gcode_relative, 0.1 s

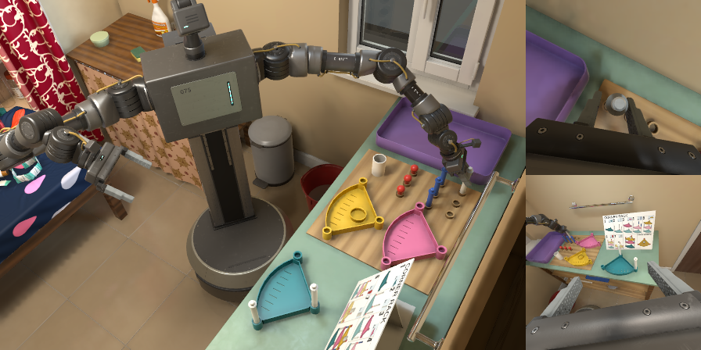R 488 -247 529, 42 74 -53, 87 -49 0, 110. L 485 820 99, 34 46 -82, 80 -59 0, 40. Base. Camera 1391 -64 1444, -66 11 -75, 27 96 -10

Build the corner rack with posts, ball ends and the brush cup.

T2 G91 G1 X0.0 Y0.0 Z0.0 A0.0 B0.0 C0.0 S0.0
